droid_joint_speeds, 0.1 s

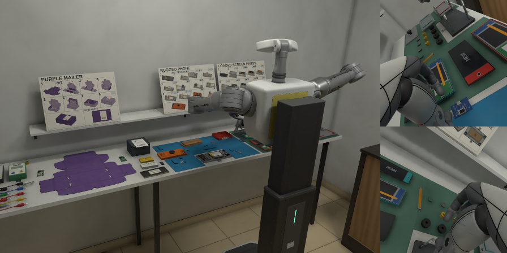R joints 23 105 -64 136 18 -45 99, 459 -462 153, 0 0 -100, 97 -24 0, 17, tips 16 28 122, 18 74 123, 7 47 81, -10 43 72. L joints 71 15 -82 85 76 -43 -6, 571 -192 64, -1 1 -100, -3 100 1, 16, tips 16 -28 122, 18 -73 124, 7 -47 80, -11 -43 71. Torso joints 820. Base. Camera -1137 1080 896, 83 -43 -35, -45 -89 2

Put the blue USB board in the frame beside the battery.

[0.00, 0.00, 0.00, 0.00, 0.00, 0.01, 0.00, 0.84, 0.000, 0.000, 0.000, 0.000, 0.000, 0.000, 0.000, 0.000, 0.000, 0.000, 0.000, 0.000, -0.01, -0.13, 0.00, -0.22, 0.17, -0.01, -0.27, 0.84, 0.000, 0.000, 0.000, 0.000, 0.000, 0.000, 0.000, 0.000, 0.000, 0.000, 0.000, 0.000, 0.000, 0.000, 0.000, 0.00]
